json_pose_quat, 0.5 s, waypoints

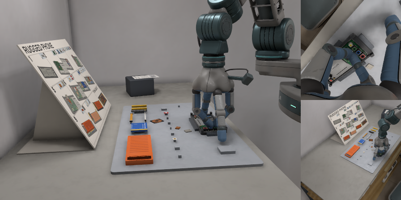R 422 174 25, 1 0 -100, 99 11 1, 0, tips 0 -7 154, 98 0 156, 0 5 154, -106 0 152. Camera 524 933 286, 9 -97 -24, -100 -8 -4
{"arm": {"position": [0.422, 0.174, 0.025], "rotation": [0.001, 0.666, 0.746, 0.003], "gripper": 0.000, "thumb": [0.000, -0.007, 0.154], "index": [0.098, 0.000, 0.156], "middle": [0.000, 0.005, 0.154], "ring": [-0.106, 0.000, 0.152]}}

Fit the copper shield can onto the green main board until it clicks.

{"arm": {"position": [0.425, 0.172, 0.048], "rotation": [0.000, 0.672, 0.741, 0.001], "gripper": 0.010, "thumb": [0.000, -0.014, 0.158], "index": [0.124, 0.000, 0.138], "middle": [0.000, 0.014, 0.157], "ring": [-0.124, 0.000, 0.138]}}
